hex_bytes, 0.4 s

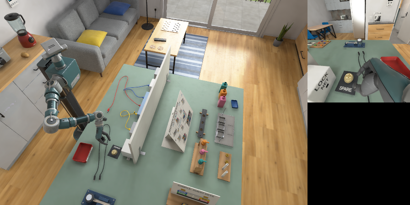R -375 1343 621, 56 78 -28, -45 0 -89, 13, tips 15 27 124, 15 66 125, 6 43 74, -10 40 66, -21 39 59. Base. Camera 2289, -1 80 60, 100 1 0

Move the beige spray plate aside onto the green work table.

800800800800800800DFC8008008008008008008008008008008008008008008007FF675802
